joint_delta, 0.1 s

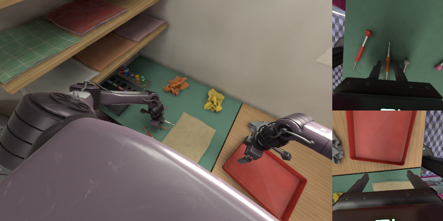R joints 84 37 -116 93 -61 -7 56, 460 -181 182, 0 0 -100, -100 0 0, 110. L joints 26 47 -64 76 -52 -30 21, 383 297 16, 0 0 -100, 98 22 0, 36. Torso joints 944. Base. Head 35 59. Camera 112 39 839, 41 29 -86, 57 -82 0

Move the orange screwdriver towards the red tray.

L500498499496504500497500 B500500500
